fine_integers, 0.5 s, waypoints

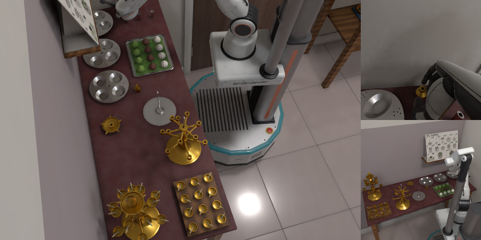R 639 -338 25, 33 -31 -89, -31 -93 21, 28, tips 24 32 154, 23 100 156, 8 62 105, -14 57 93, -30 56 84. Base. Camera 413 1077 1358, -3 -47 -88, -100 7 0
63890,-33756,2480,27868,-3858,5519,2770,2356,3225,15423,2344,10039,15627,835,6212,10497,-1376,5677,9343,-3036,5565,8446,0,0,0

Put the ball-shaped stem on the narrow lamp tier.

63867,-33754,1377,27869,-3848,5529,2662,2354,3478,15422,2345,9890,15624,833,6202,10456,-1382,5720,9323,-3000,5578,8425,-1,0,0
